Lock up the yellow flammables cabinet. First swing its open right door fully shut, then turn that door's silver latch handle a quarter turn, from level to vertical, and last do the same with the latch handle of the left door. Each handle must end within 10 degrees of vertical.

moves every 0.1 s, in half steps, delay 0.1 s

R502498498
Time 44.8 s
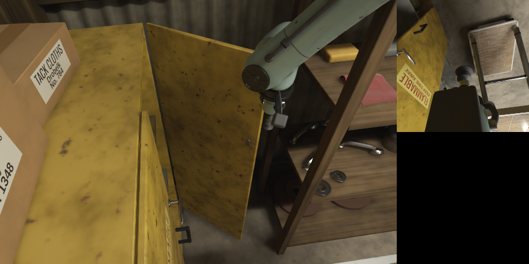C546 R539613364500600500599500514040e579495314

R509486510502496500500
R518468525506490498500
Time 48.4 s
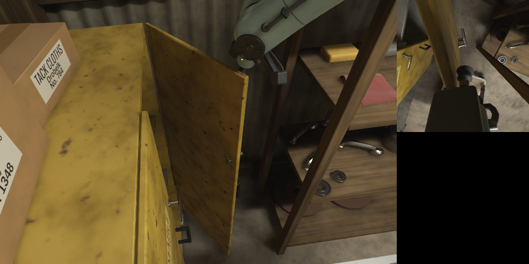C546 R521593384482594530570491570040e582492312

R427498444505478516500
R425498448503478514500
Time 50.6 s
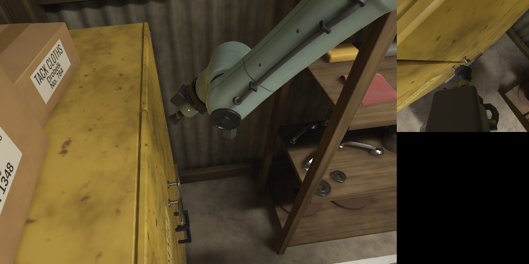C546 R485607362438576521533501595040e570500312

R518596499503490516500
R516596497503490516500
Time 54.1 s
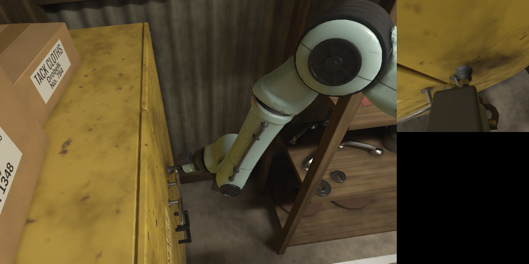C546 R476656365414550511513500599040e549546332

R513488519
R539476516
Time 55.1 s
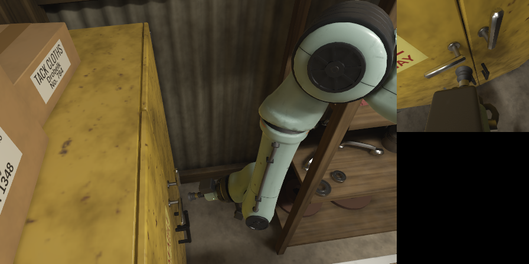C546 R491663344414550511513500599040e546544327

R482554435e464552462
R462548464
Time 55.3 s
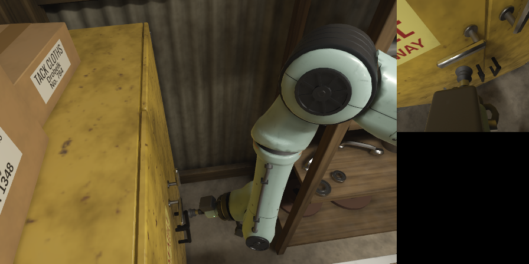C546 R490669335414550511513500599040e542549323

R449534491
R458504501
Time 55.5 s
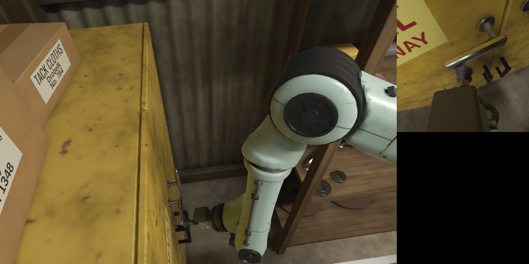C546 R485674333414550511513500599040e539555320

R476472497
R490452497
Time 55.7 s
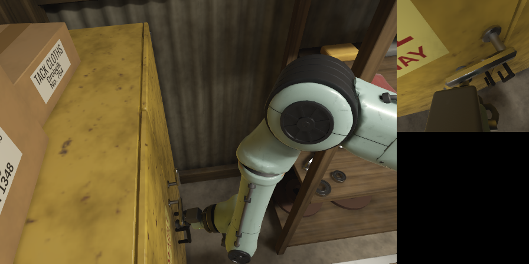C546 R481674333414550511513500599040e538557319

R496444500
R497440510
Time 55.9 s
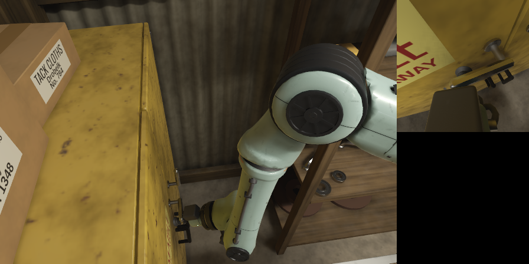C546 R480669333414550511513500599040e538553318

R497444520
R498454530
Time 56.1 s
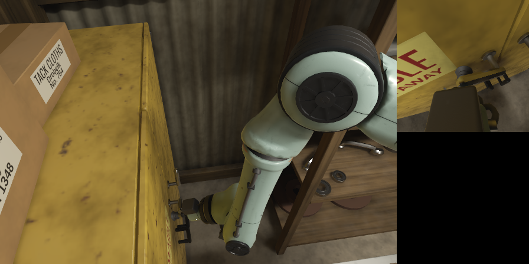C546 R480663334414550511513500599040e540548318

R498464534
R498476534
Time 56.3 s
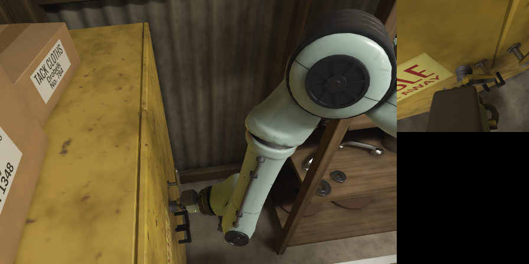C546 R479659338414550511513500599040e542543319

R498486528
R499492516
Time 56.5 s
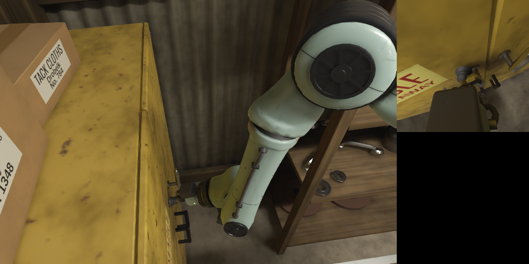C546 R479657341414550511513500599040e543542321

hold
hold
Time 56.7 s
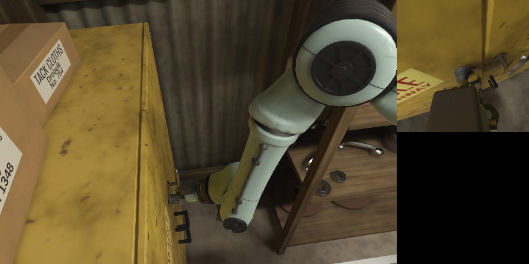C546 R478657342414550511513500599040e544541322

R505494486
R512492473
R526484468e499478482
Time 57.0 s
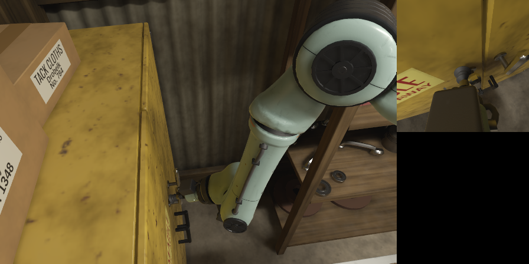C546 R479656342414550512513500599040e544541322

R542478473e505470486
R563474482
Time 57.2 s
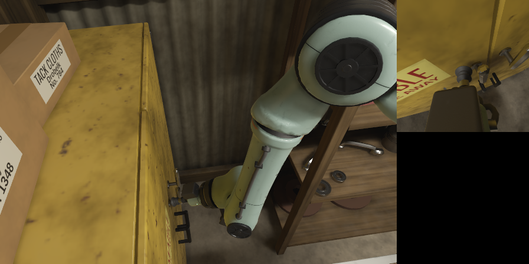C546 R481655338414550511513500599040e544539320

R580476493
R590484503
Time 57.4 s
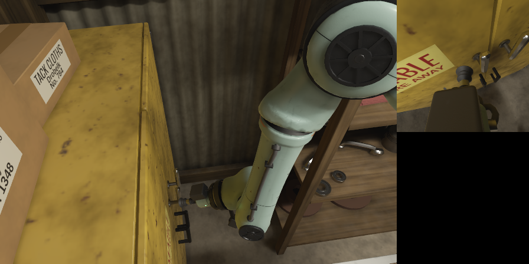C546 R488652337414550511513500599040e546535319

R593494508
R581498509
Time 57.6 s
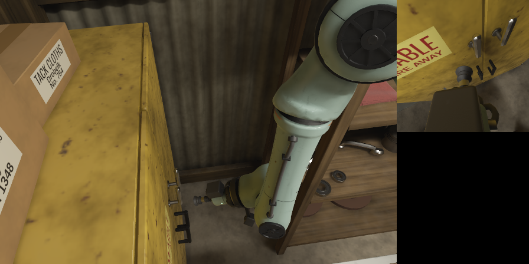C546 R498651337414550511513500599040e548532322

R564498506
R536498502
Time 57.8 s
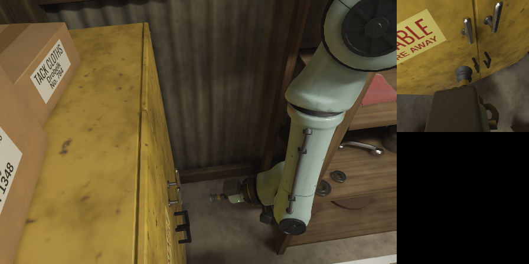C546 R507650338414550512513500599040e551531326

hold
hold
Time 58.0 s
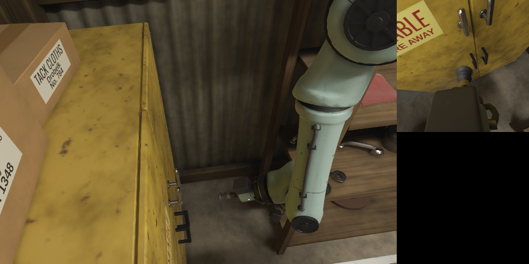C546 R511650339414550511513500599040e552531328

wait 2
R502498498
R500500500
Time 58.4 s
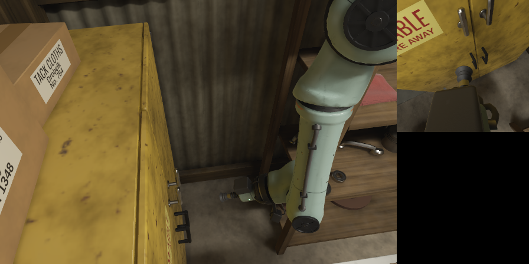C546 R511650339414550511513500599040e552531328

hold
hold
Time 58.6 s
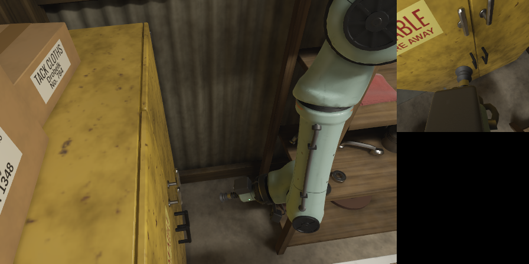C546 R511651339414550511513500599040e552532328

hold
hold
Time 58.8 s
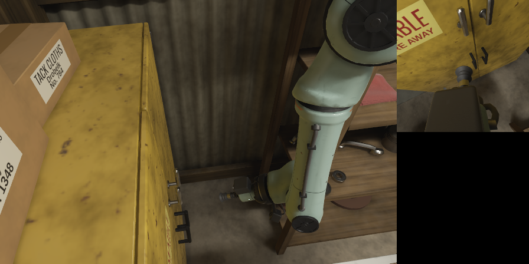C546 R511651339414550511513500599040e552532328

hold
hold
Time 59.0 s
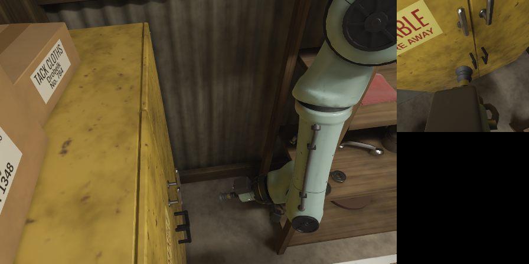C546 R511651339414550511513500599040e552532328

hold
hold
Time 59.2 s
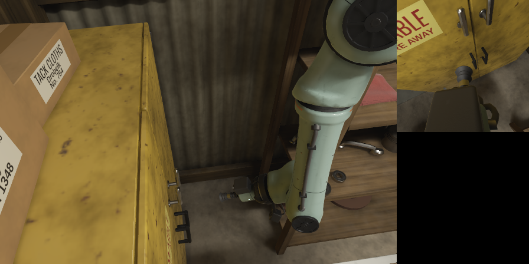C546 R511651339414550511513500599040e552532328

hold
hold
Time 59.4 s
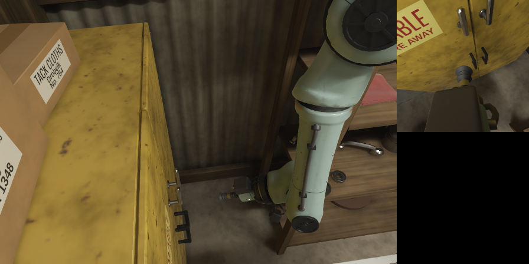C546 R511651339414550511513500599040e552532328

done
